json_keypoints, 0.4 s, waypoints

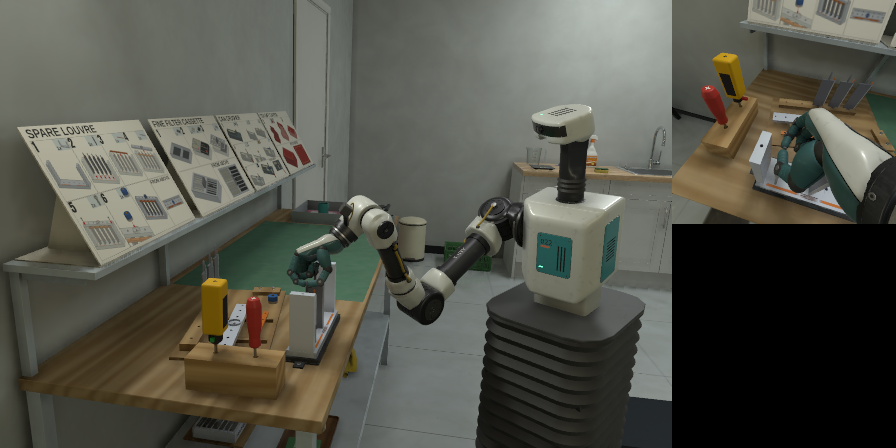R 634 -335 160, 43 26 -87, 52 -85 0, 0, tips 18 36 106, 19 53 108, 7 44 66, -10 42 59, -21 41 53. Base. Camera 1362 501 580, -68 -69 -23, -72 70 2
{"arm": {"points": [583.1, -365.5, 264.1, 629.2, -326.2, 160.0, 639.6, -343.3, 160.1], "thumb": [17.9, 35.9, 106.3], "index": [19.3, 53.2, 107.9], "middle": [6.7, 44.0, 66.0], "ring": [-9.7, 42.1, 58.5], "little": [-21.4, 40.8, 53.2]}, "base": [0.0, 0.0, 0.000]}

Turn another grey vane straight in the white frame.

{"arm": {"points": [583.2, -364.7, 264.1, 626.7, -321.3, 160.0, 642.0, -346.4, 160.1], "thumb": [17.8, 29.6, 106.9], "index": [17.8, 63.1, 107.2], "middle": [6.7, 43.5, 69.4], "ring": [-9.6, 41.3, 61.2], "little": [-21.4, 40.2, 56.2]}, "base": [0.1, 0.0, 0.000]}
